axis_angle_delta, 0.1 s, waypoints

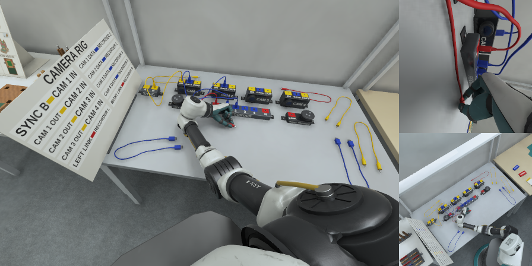R 468 -429 792, -64 -46 -61, 57 -82 1, 0, tips 15 37 124, 16 58 126, 7 44 65, -9 41 58, -21 40 52. Base. Head -29 50. Camera 88 -40 1403, 52 -31 -80, -48 -88 3

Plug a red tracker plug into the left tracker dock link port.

position: -0.1 0.0 -0.1; rotation: 0.97 -0.18 0.18 0.7; gripper: 0.0; thumb: 0.3 1.6 -0.6; index: 0.4 -1.9 -0.7; middle: 0.0 0.0 -0.2; ring: 0.0 0.0 -0.1; little: 0.0 0.0 -0.1
base: 0.0 0.0 0.0
head: -0.3 0.0
